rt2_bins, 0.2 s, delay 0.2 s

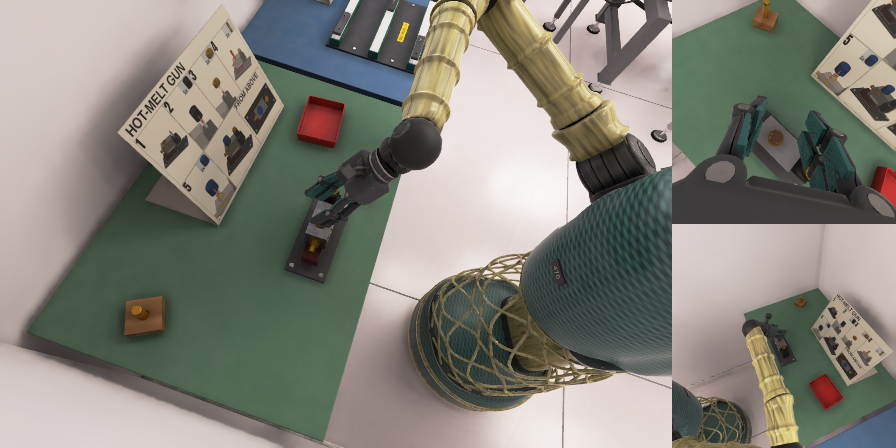R 757 -91 171, 62 11 -77, 19 -98 1, 52. Camera 808 286 825, -11 -46 -88, -99 1 12

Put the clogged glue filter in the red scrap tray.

0 128 128 124 128 128 128 138
